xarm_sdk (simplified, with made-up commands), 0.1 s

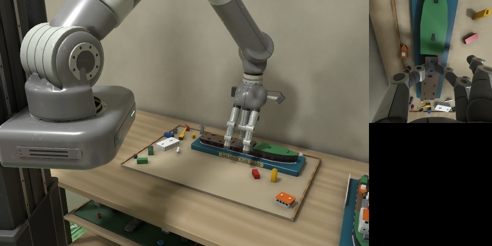R 469 414 82, -1 -2 -100, -43 -90 2, 10, tips 0 -13 176, 30 95 176, 0 21 179, -30 97 176. Base. Camera 332 -660 567, -6 92 -39, 100 7 1
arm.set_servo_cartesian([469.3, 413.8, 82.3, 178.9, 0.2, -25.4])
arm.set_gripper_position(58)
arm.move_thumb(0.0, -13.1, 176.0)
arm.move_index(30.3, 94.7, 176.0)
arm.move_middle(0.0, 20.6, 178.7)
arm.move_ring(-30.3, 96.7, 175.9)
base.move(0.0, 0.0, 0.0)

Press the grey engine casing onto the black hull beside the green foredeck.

arm.set_servo_cartesian([469.3, 413.9, 74.6, 178.9, 0.2, -25.3])
arm.set_gripper_position(0)
arm.move_thumb(0.0, 5.2, 167.3)
arm.move_index(30.3, 94.6, 176.0)
arm.move_middle(0.0, -7.9, 166.2)
arm.move_ring(-30.3, 96.6, 176.0)
base.move(0.2, 0.0, 0.0)
